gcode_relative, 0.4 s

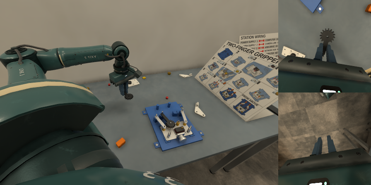R 329 -350 170, 0 -1 -100, 48 88 -1, 18. L 339 434 110, 0 0 -100, -100 -1 0, 13. Base. Head 46 40. Camera 88 62 481, 53 55 -64, 72 -69 0

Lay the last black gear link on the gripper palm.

T2 G91 G1 X45.1 Y-92.4 Z-0.1 A0.0 B-0.4 C-17.2 S0.0
